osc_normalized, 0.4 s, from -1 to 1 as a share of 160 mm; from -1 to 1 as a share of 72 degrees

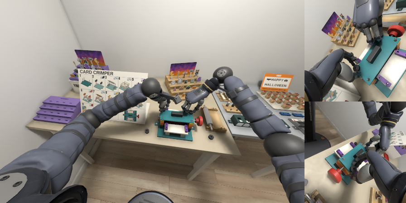R 546 -90 114, 0 0 -100, -43 90 0, 25, tips 15 27 124, 24 67 125, 6 66 124, -10 40 59, -22 40 53. L 528 57 112, 0 0 -100, -95 31 0, 25, tips 15 -27 124, 24 -66 125, 5 -66 125, -10 -40 59, -22 -40 53. Base. Camera 132 21 521, 72 18 -67, 25 -97 0

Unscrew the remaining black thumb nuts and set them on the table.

[0.002, -0.002, -0.002, -0.002, -0.003, -0.680, 0.38, 0.001, -0.006, 0.000, 0.000, 0.000, 0.000, 0.000, 0.010, 0.003, 0.001, 0.001, 0.013, 0.005, -0.007, 0.022, 0.000, 0.003, -0.002, -0.001, 0.004, -0.681, 0.36, 0.000, 0.009, 0.000, 0.000, -0.006, -0.002, 0.004, -0.006, 0.000, 0.000, -0.006, 0.026, 0.004, 0.007, 0.016, 0.000, 0.000, 0.000]
